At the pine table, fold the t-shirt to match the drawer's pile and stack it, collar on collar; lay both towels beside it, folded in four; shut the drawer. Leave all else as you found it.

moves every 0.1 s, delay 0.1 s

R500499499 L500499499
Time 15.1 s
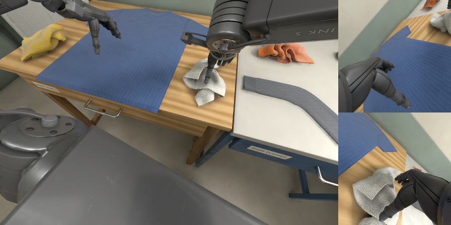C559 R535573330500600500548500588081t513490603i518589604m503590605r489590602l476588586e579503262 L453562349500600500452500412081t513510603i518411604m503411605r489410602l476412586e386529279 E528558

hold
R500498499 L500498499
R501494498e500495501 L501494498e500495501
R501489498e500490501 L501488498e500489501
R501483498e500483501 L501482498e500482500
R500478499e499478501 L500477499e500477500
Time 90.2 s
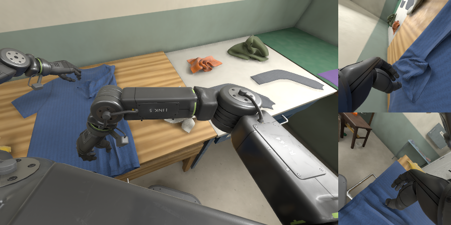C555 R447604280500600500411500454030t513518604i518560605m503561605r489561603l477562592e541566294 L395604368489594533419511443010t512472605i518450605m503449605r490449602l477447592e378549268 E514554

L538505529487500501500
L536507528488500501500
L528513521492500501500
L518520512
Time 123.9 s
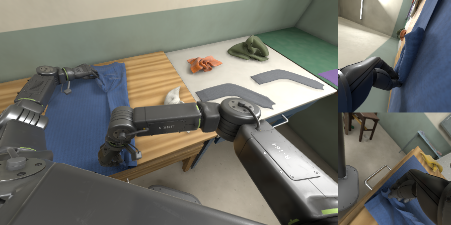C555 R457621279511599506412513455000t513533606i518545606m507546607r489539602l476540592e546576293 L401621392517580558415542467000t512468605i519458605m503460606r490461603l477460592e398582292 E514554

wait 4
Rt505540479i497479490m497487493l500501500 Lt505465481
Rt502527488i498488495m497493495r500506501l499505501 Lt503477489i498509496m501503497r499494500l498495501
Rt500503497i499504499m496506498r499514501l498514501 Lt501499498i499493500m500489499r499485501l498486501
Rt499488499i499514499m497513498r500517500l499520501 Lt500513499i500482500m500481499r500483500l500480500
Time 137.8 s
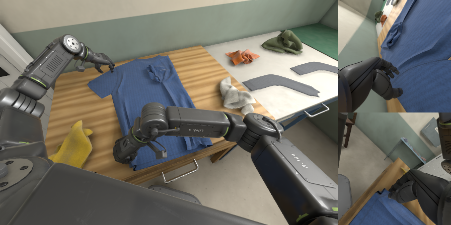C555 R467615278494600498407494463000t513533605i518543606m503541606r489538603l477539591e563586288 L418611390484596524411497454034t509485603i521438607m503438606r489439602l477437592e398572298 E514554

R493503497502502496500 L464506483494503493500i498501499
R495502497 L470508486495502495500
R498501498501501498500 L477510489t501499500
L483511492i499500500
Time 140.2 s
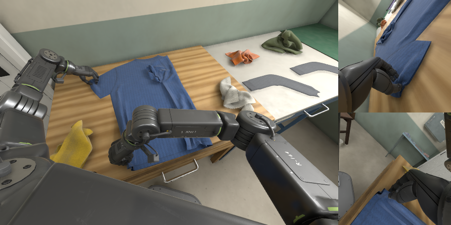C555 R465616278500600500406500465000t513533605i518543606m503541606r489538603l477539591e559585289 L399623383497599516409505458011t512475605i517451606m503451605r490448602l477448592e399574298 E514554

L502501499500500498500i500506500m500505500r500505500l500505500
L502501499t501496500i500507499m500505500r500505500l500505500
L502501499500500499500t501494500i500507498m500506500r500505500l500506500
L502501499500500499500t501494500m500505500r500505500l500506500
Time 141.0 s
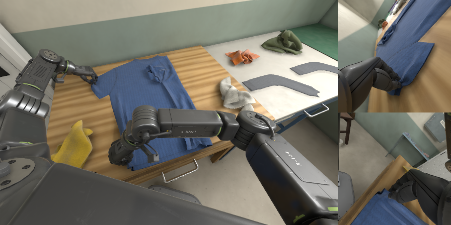C555 R465616278500600500406500465000t513533605i518543606m503541606r489538603l477539591e559585289 L400623383500599516409507458000t512471605i518459605m503459605r490461603l476460592e400574299 E514554

Lt506463480
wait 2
L505496500501500501500
L510491501502500503500
L513487502502500504500
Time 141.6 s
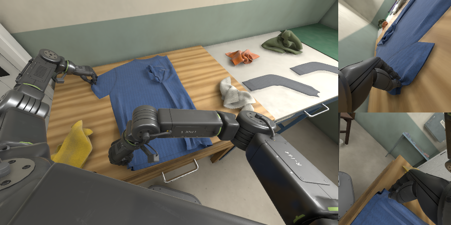C555 R465616277500600500406500465000t513533605i518543606m503541606r489538603l477539591e559585289 L400623383500599516409507458000t512469605i518458605m502461605r490462602l476460592e400575299 E514554

L514484502503500505500
L515483502503499505500
L515483502503499504500
L515483503503499504500
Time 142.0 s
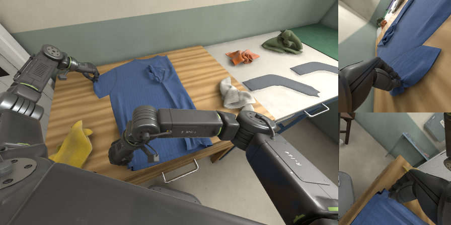C555 R465616277500600500406500465000t513533605i518543606m503541606r489538603l477539591e559585289 L404619384495598519409503458000t512469605i518458605m502461605r490462602l476460592e397574296 E514554

L513484502503500504500e496493498
L510488501
hold
hold
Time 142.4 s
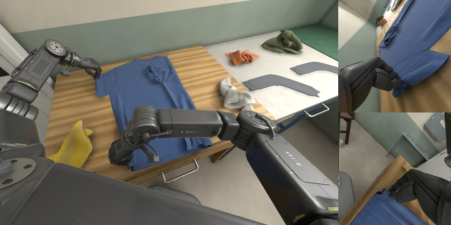C555 R465616277500600500406500465000t513533605i518543606m503541606r489538603l477539591e559585289 L408614386490597521410500457000t512469605i518458605m502461605r490462602l476460592e395572295 E514554

hold
hold
R502499499500499501500 L509493501501499503500
R503498499499499502500 L517487504502499505500
R504497500499499503500 L524482505503498507500
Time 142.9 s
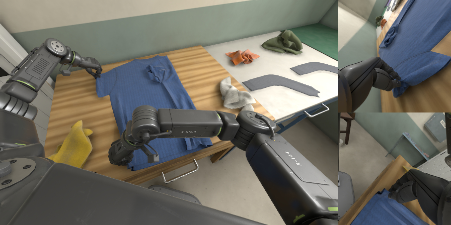C555 R465616277500600500406500465000t513533605i518543606m503541606r489538603l477539591e559585289 L409613386489597522410500457000t512469605i518458605m502461605r490462602l476460592e395572295 E514554

R505497501499499503500 L527481506503498507500
R507496501499498503500 L529485506503498507500
R509494501498498504500 L531491507503497507500
R510493502498498504500 L532496507502497506500
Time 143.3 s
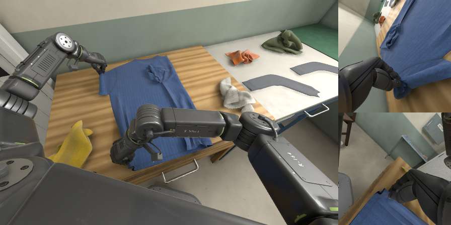C555 R466615278497600499407496464000t513533605i518543606m503541606r489538603l477539591e561586288 L417608388481595524411494455000t512469605i518458605m502461605r490462602l476460592e396570296 E514554

R511492503498499505500 L533498507502497506500
R511492502498499505500 L532498507502497506500m502509495
R511492502498499505500 L532498507502497506500
R511492502498498504500 L532498508502497506500
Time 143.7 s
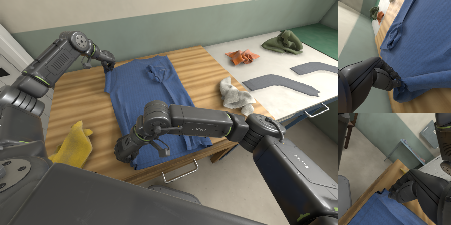C555 R469613279491600496408491462000t513533605i518543606m503541606r489538603l477539591e566587287 L427607391473593526413488452000t512469605i518458605m502461605r490462602l476460592e399571300 E514554

R511493502498498504500 L532499508502497506500
R511492502498498505500 L532499507502497506500
R511492502498499505500 L532498507502496506500
R511492502498499505500 L532498507502496506500
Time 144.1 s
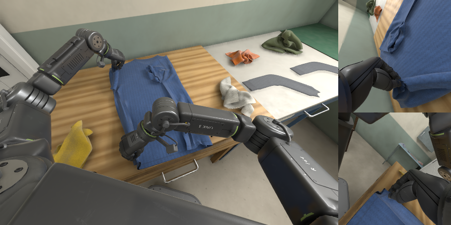C555 R472610280486599494409485461000t513533605i518543606m503541606r489538603l477539591e570588286 L437607394466590526416483449000t513469605i518458605m504460605r490462602l476460592e405572304 E514554

R511493502498499504500 L533498507502496506500
R512498503498499504500 L533500507
R514503504498499504500 L534501507501497503500
R516506505498499504500 L534502506501497501500
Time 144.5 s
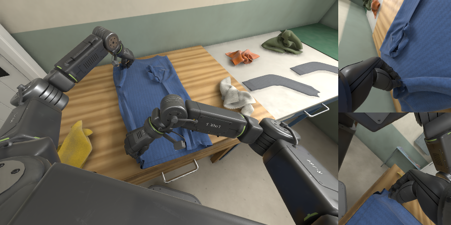C555 R476608281481598491411479460000t513533605i518543606m503541606r489538603l477539591e574589284 L447607397459587526419479445000t513469605i518458605m504460605r490462602l476460592e412573309 E514554

R517507504498499504500 L534503506501497501500
R517508504498499504500 L534502506501497500500
R517509504499499504500 L534503506501497500500e527498513
R517509504499499504500 L534503506501497500500
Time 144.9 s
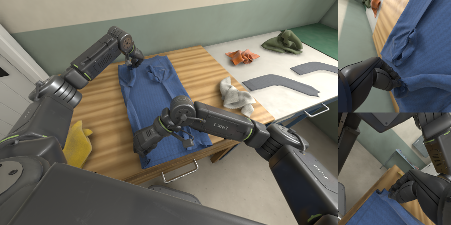C555 R481611282477597489412474460000t513533605i518543606m503541606r489538603l477539591e579591280 L458608399457587525422478442000t513469605i518458605m504460605r490462602l476460592e420574313 E514554

R518509505498499504500 L534503506501497500500
R517510505 L531505506502498500500
R516511504499500503500 L527507505502499499500
R515512504499500502500 L524508504502500498500
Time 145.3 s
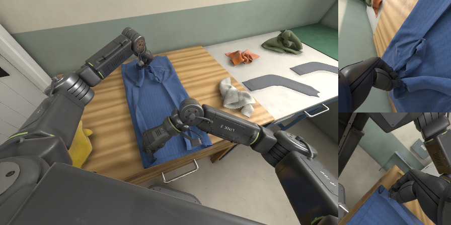C555 R486614284473595487414470459000t513533605i518543606m503541606r489538603l477539591e584594276 L469610402456587524424479439000t513469605i518458605m504460605r490462602l476460592e428574317 E514554

R515512503499500502500 L523509504502500497500
R515513504499500502500 L522510504503500497500
R514512503 L521510504503500497500
R510509502 L515507502
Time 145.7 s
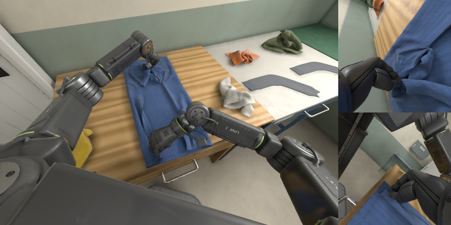C555 R491618286470594486415467460000t513533605i518543606m503541606r489538603l477539591e588596272 L476613404459587526423482438000t513469605i518458605m504460605r490462602l476460592e434575318 E514554

hold
R502501500
hold
hold
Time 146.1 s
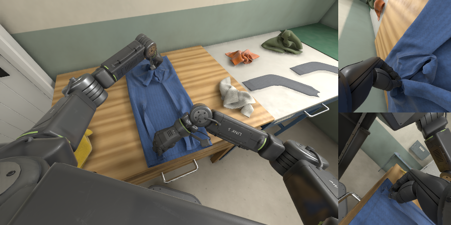C555 R493621286469594485415466460000t513533605i518543606m503541606r489538603l477539591e589597270 L480615405460587528423484438000t513469605i518458605m504460605r490462602l476460592e437576318 E514554

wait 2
R501500499500500501500
hold
R500500498 L504500500
L509501501501499499500
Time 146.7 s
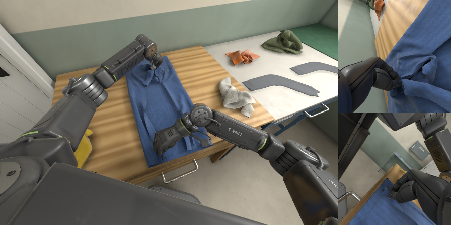C555 R493621287469594485415466460000t513533605i518543606m503541606r489538603l477539591e590597270 L480615404460587528423485438000t513469605i518458605m504460605r490462602l476460592e437576318 E514554

L514503503
R500500498 L516503503502499499500
R500501497 L517504504502499499500
L517504504502499499500
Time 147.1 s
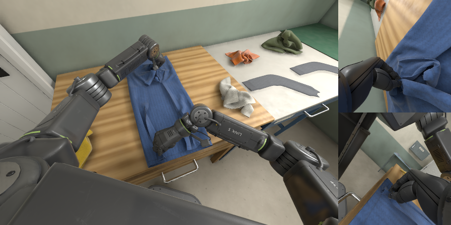C555 R493621286469594485415466460000t513533605i518543606m503541606r489538603l477539591e590597270 L484616406461588528423486437000t513469605i518458605m504460605r490462602l476460592e440576319 E514554

L514503503
hold
L504499499501500500500
hold
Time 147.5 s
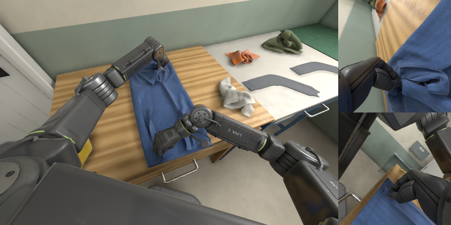C555 R493621286469594485415465460000t513533605i518543606m503541606r489538603l477539591e590597270 L488618407461588529424487436000t513469605i518458605m504461605r490462602l476460592e445576319 E514554

hold
hold
R500500499
hold
L500499499
L499499499
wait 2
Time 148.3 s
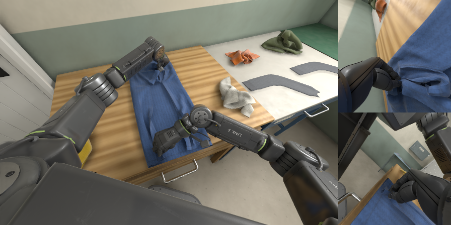C555 R493621286469594485415465460000t513533605i518543606m503541606r489538603l477539591e590597270 L488618407461587529424488436000t513469605i518458605m504461605r490462602l476460592e445576319 E514554

hold
Rt504533482m501490494r500501500l499501500 Lt505465481i497520490m500509495r500499500
Rt502522489i499490495m500498496r499507501l498506501 Lt503477489i498510495m499501497r499493501l499495501
Rt500500498i500508500m500513501r499518502l498514502 Lt501498497i499493499m499488500r499481502l498485501
Rt500486500i499516500m501517501r499522501l500519501 Lt500512499i500484500m500483500r499477501l500478500
Rt500482501i499515500m501519500r501513499l501516500 Lt500516500i500482500m501480501r500485499
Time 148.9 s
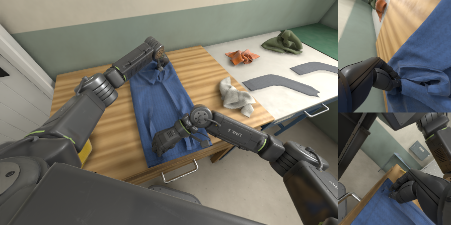C555 R493621286469594485415465460000t513534604i519545606m503544605r489545604l475545592e590597270 L488618407461587529424488436000t512467604i518456606m503458604r489455603l475455593e445576319 E514554

Rt500484501i499513499m500511499r501506498 Lt500516501i500485500r501493498l502491499
Rt500494500i500505499m500504499r501503499l501505499 Lt500507501i500494500m500494501l501497499
Lt500501500i500499500m500499500
Rr500502500 Lt500499500i500501500r500499500
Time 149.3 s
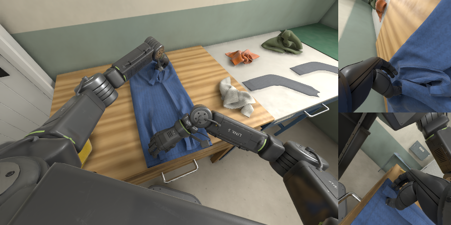C555 R493621286469594485415465460031t513518604i518561605m503561605r489559602l476561592e590597270 L488618407461587529424488436032t512483604i518438605m504439605r489440602l476438592e445576319 E514554

hold
hold
R500499499
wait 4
R500499499
hold
R501497499 L501496499
R503489500 L502488498
R506481501 L503479498
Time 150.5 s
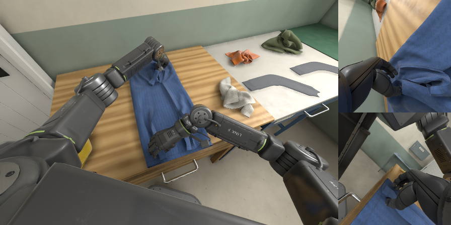C555 R493621286469594485415465460030t513518604i518561605m504561605r489561602l477562592e590597270 L488617407461587529424488436030t512482604i518439605m504439605r489439602l476438592e445576319 E514554

R508475502 L504473498
R510474502500500499500 L501471496
R514478503501502498500 L491474489501500498500
R519482504501504496500 L478478481502500496500
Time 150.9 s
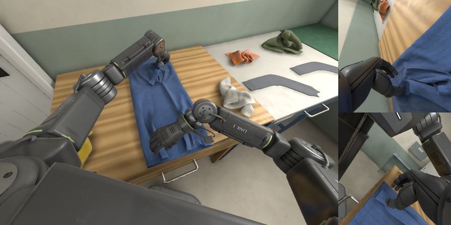C555 R495614287469594485415466460030t513518604i518561605m504561605r489561602l477562592e591594271 L489610407461587529424488436030t512482604i518439605m504439605r489439602l476438592e445574320 E514554

R523486505502505495500 L469481476503501494500
R525486505502506494500 L465482474503501493500
R526487506502506494500 L465483473503501493500e448503482
R526487506502506494500 L465483473502501493500e450500480
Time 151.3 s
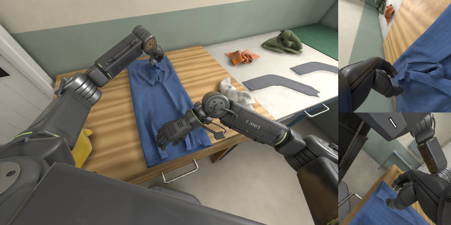C555 R502608289473596489412471464030t513518604i518561605m504561605r489561602l477562592e597589271 L481603401466588533423494437030t512482604i518439605m504439605r489439602l476438592e430575317 E514554

R526488506502506494500 L465483472502501493500
R525487506502506495500 L465483472502501493500
R526488506502506494500e519477494 L465483472502501494500
R524488505502505495500e519474494 L467484475502501494500
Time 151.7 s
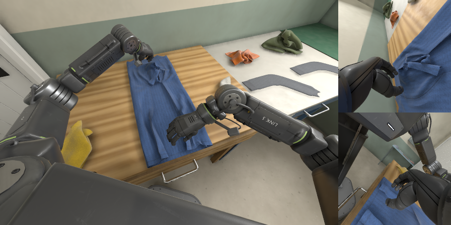C555 R511604291479597493407477470030t513518604i518561605m504561605r489561602l477562592e603584268 L470598392474590536422502437030t512482604i518439605m504439605r489439602l476438592e414575310 E514554

R517492503e514479496 L477489482502501496500
R509495501501502498500 L488494490
hold
hold
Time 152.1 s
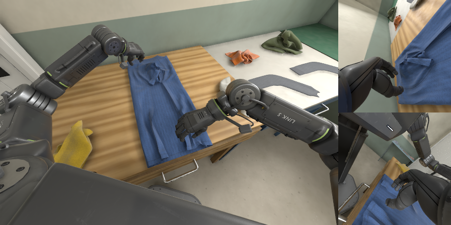C555 R517602293483598495405482473030t513518604i518561605m504561605r489561602l477562592e608577267 L462594387479590538422508438030t512482604i518439605m504439605r489439602l476438592e403573303 E514554

hold
hold
B499498504
B495492515
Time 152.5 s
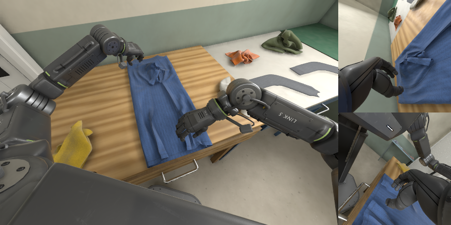C555 R517601293483598496405483474030t513518604i518561605m504561605r489561602l477562592e608577267 L461594386479590538422508438030t512482604i518439605m504439605r489439602l476438592e403573303 E514554

B490484529
B485476542
B481469553
B478463562
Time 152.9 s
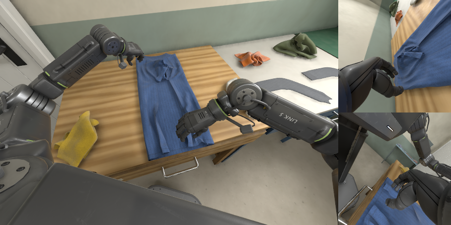C555 R518601292483598495405483474030t513518604i518561605m504561605r489561602l477562592e609577265 L462594386479590538422508438030t512482604i518439605m504439605r489439602l476438592e404573306 E514554

B476460569
R501500500 B476458573
B476458573
B477460570
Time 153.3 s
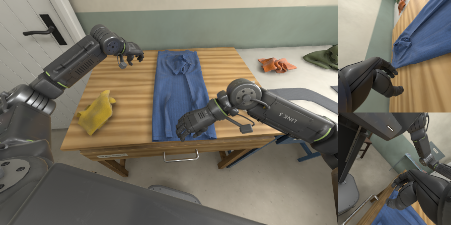C555 R517601293483598496405483474030t513518604i518561605m504561605r489561602l477562592e608577266 L461594386479590538422508438030t512482604i518439605m504439605r489439602l476438592e404573308 E514554

B478463564
B481468556
B484474545
B488481533
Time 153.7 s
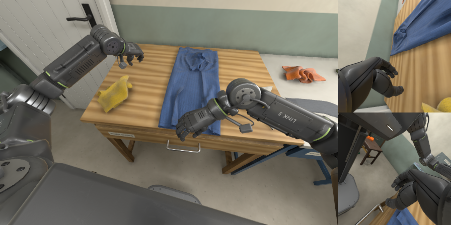C555 R517601293483598496405482474030t513518604i518561605m504561605r489561602l477562592e608577267 L461594387479590538422508438030t512482604i518439605m504439605r489439602l476438592e403573306 E514554

B493489519
hold
hold
B500500500 E499500
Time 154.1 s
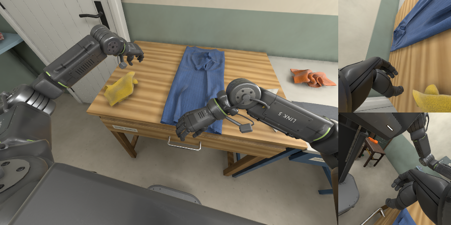C555 R517601293483598496405482474030t513518604i518561605m504561605r489561602l477562592e608577267 L461594387479590538422508438030t512482604i518439605m504439605r489439602l476438592e403573303 E514554

E487500
E465500
E446500
E444500
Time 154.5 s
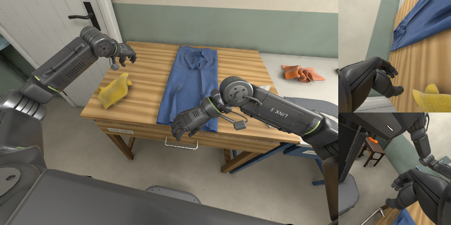C555 R512601294483598494408483466030t513518604i518561605m504561605r489561602l477562592e605577276 L449594383476590536427508432030t512482604i518439605m504439605r489439602l476438592e397573295 E510554

E461500
hold
hold
hold
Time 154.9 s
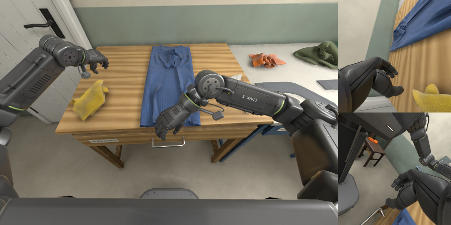C555 R501601295485598492414482451030t513518604i518561605m504561605r489561602l477562592e596577292 L424594372470590532439508421030t512482604i518439605m504439605r489439602l476438592e388573277 E500554

hold
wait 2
Re501495501
Re504477505
Re507458508
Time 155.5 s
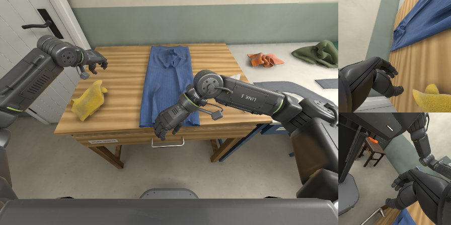C555 R501601295485598491415482451030t513518604i518561605m504561605r489561602l477562592e596576293 L423594371470590532439508421030t512482604i518439605m504439605r489439602l476438592e388573276 E500554

Re507445509
R501499499e504439508
Re498437507 Le501499502
Re494438505
